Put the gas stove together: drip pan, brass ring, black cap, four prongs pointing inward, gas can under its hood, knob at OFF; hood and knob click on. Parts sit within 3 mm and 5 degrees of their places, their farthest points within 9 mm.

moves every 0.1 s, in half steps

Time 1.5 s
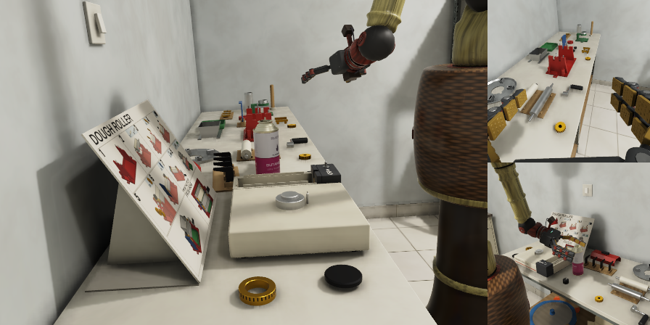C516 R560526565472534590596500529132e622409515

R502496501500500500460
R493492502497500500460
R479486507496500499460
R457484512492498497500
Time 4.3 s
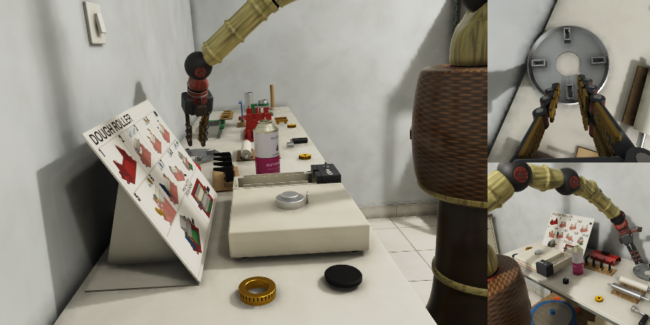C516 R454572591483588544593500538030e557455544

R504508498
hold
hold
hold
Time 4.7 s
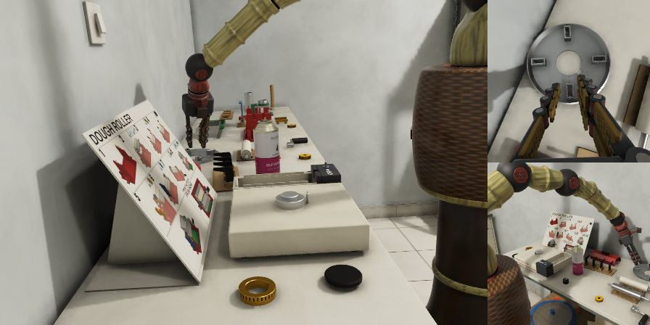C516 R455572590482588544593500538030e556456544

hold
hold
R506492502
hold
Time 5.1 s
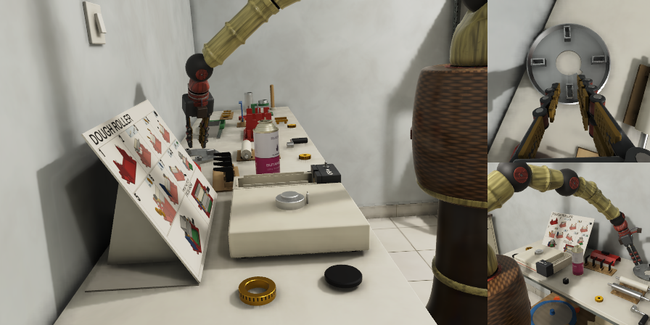C516 R455572591482588544593500538030e556456544

hold
R504496501498500499500
R504496501
R504498501
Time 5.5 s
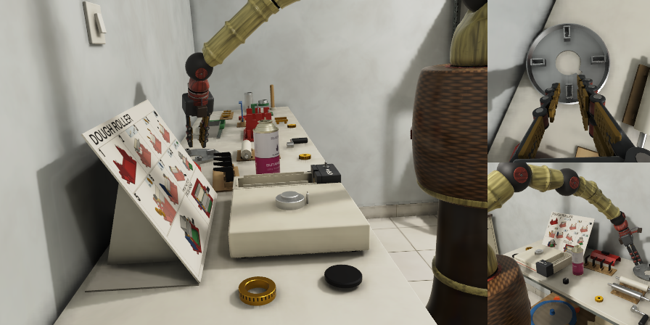C516 R455572591483588543593500538030e556456544

R504510501
R503524502
R503536502
R503538502
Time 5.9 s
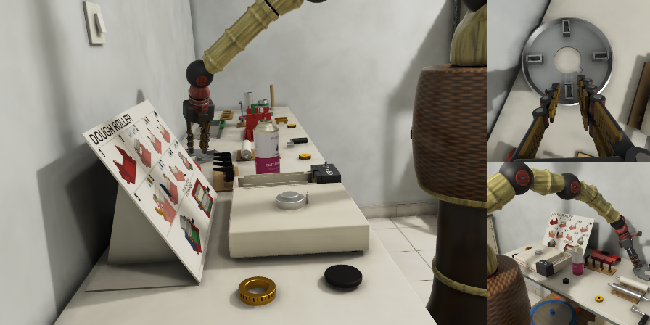C516 R455577591483588543593500538030e556460544

R504532501
R504522501
R503510500
hold
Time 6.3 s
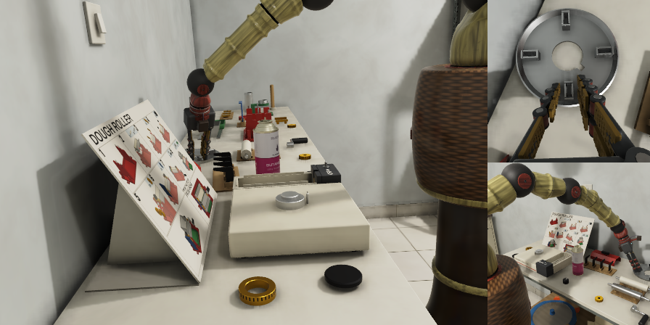C516 R455583591483588543593500538030e555465545

hold
R504494501500498500471
hold
hold
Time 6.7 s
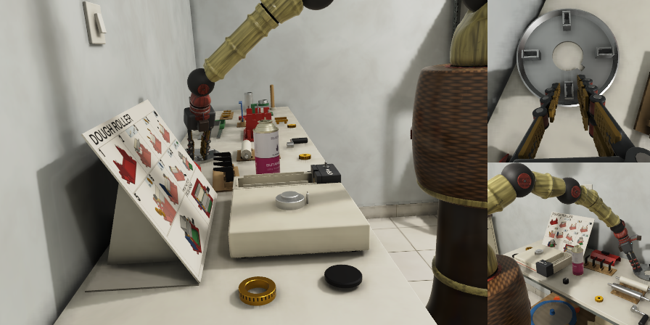C516 R455583591482588543592500539030e555465545

hold
hold
hold
R504496501
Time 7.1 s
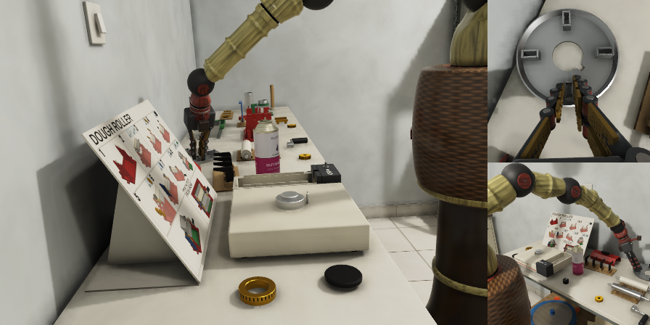C516 R455583591482588543592500539015e555465545

hold
hold
hold
hold
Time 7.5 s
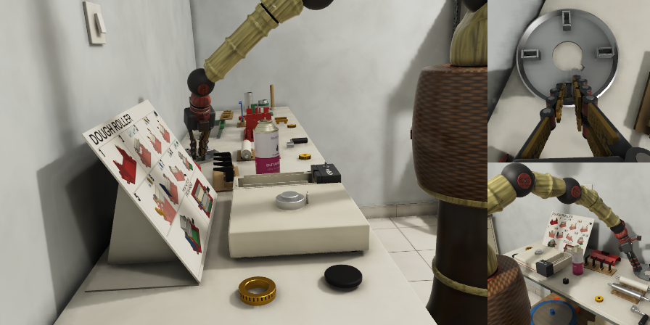C516 R455583591482588543592500539015e555465545

hold
hold
hold
R510482500
